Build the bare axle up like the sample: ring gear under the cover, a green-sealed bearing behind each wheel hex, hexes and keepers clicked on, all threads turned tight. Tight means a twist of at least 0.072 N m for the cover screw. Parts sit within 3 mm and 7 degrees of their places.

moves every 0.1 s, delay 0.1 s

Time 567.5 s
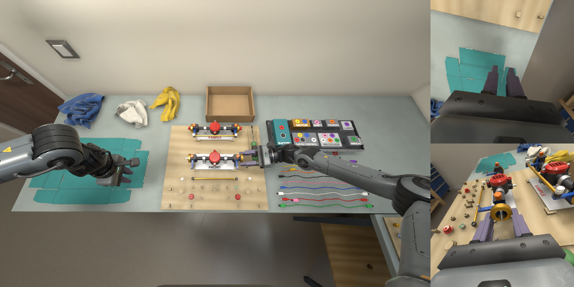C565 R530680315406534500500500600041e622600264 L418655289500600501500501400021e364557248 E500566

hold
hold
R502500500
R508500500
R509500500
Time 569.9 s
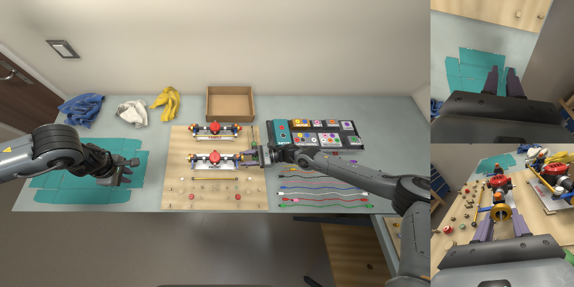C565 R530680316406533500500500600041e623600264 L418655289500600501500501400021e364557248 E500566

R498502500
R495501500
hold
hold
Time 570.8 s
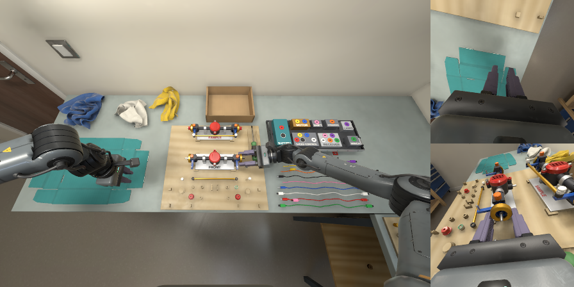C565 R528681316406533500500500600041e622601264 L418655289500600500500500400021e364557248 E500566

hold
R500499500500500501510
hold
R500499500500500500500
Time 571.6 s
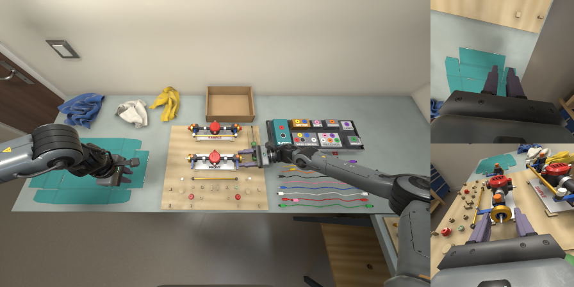C565 R528680316405533500500500600051e622601264 L418655289500600501500501400021e364557248 E500566

R512494500
R517490498500498497500
R516488495500494492500
R511488491501490486500
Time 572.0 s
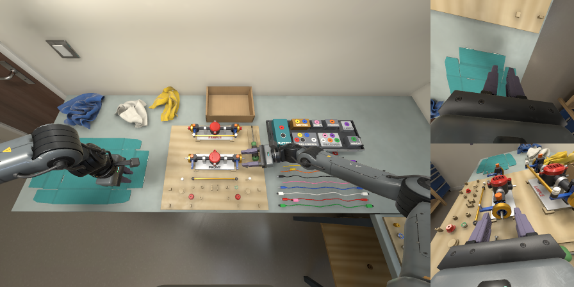C565 R534677315407536498498500600051e625594264 L418655288500600500500500400021e364557248 E500566

R506489484502486480500
R503491480504484476500e494455519
R500493478506483474500
R497494478507483474500
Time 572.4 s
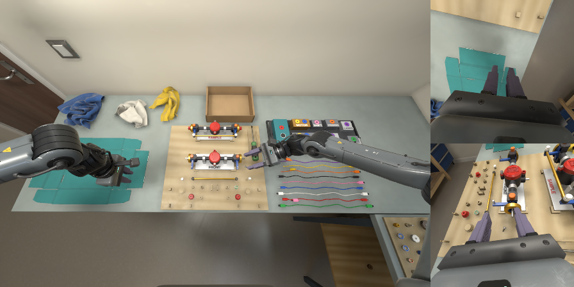C565 R536673308424563483477499597051e623576271 L418655289500600501500501400021e364557248 E500566

R494496479508483475500
R493498480510482476500
R493499481512483476500
R492500482513483477500
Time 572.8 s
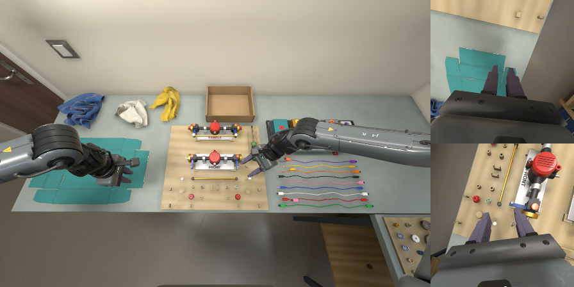C565 R534671300454586478455499589051e615566278 L418655289500600501500501400021e364557248 E500566

R492501483514483479500
R491503484516483480500e453489523
R491505485517484481500e448499522
R490508487518484482500e439502521
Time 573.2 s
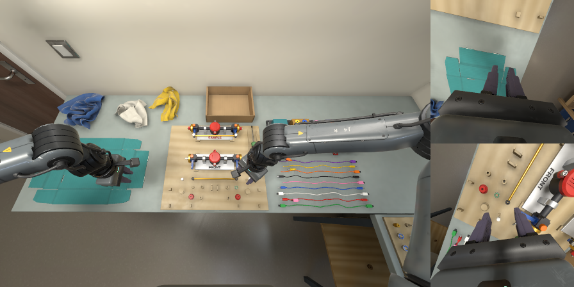C565 R531672292489599492433499575051e597558289 L418655289500600501500501400021e364556248 E500566

R490511489519484483500
R493513491518485486500
R496511496514488490500
R498507498509493494500
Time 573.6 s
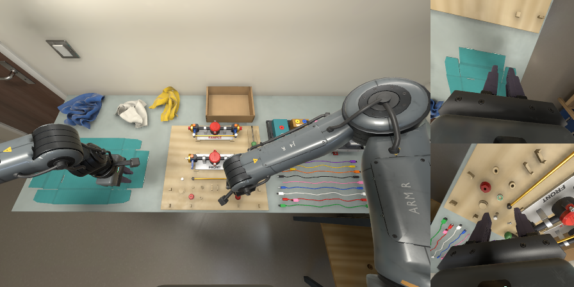C565 R527677287514596523416500554051e563562297 L418655289500600500500500400021e364557248 E500566

R499503500504497497500
R500501500
hold
hold
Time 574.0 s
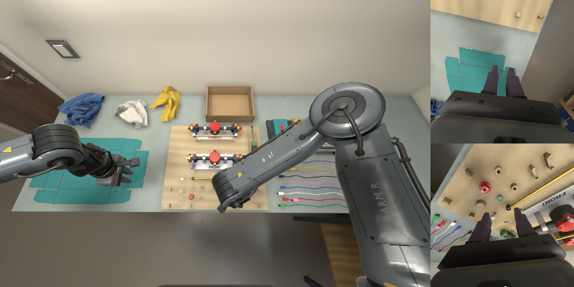C565 R526678287517594529413500550051e559563297 L418655289500600501500501400021e364557248 E500566

hold
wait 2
R500504500500500500475
R500508499
R500509499
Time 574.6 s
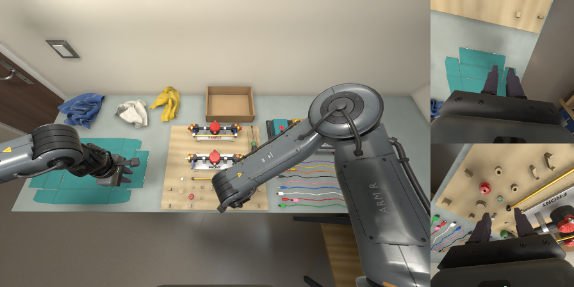C565 R526680287517594529414500550051e559565297 L418655289500600501500501400021e364557248 E500566

R501509500
R501511500
R500513499
R499515500
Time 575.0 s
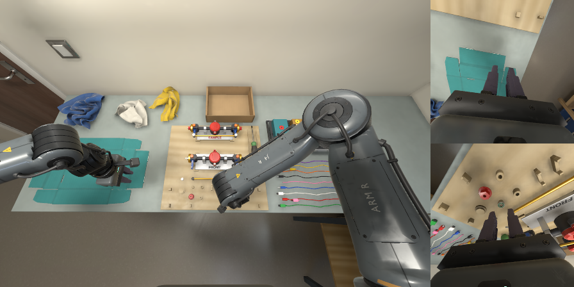C565 R526685287517594529414500550026e558569297 L418655289500600501500501400021e364557248 E500566

R500515500e504517500
R501510500e506514500
hold
hold
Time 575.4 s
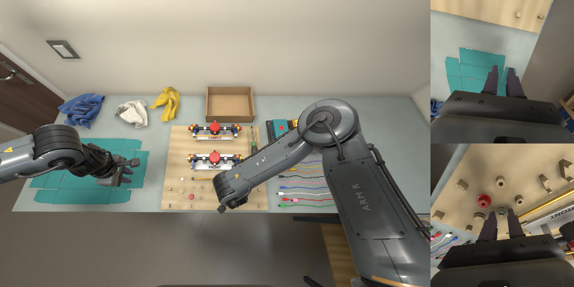C565 R526690287517594529414500550026e559574297 L418655288500600500500500400021e364557248 E500566

hold
R500500500501500500474
hold
hold
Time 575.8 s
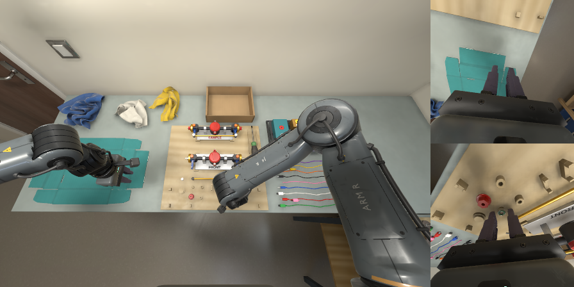C565 R526689287517594530414500550026e559574297 L418655289500600501500501400021e364557248 E500566

hold
hold
hold
R500499500
R500492500498501501500
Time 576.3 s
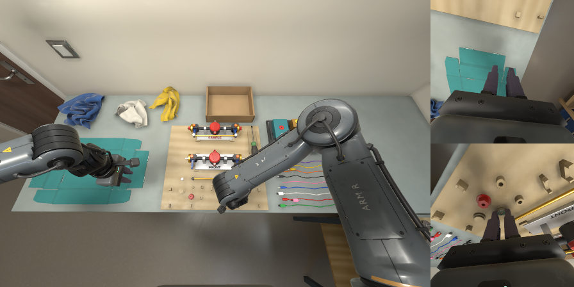C565 R526689287517594530414500550014e559574297 L418655289500600501500501400021e364557248 E500566

R501485501496503502500
R506485504490509507500
R509490507483514512500
R511493511480517516500
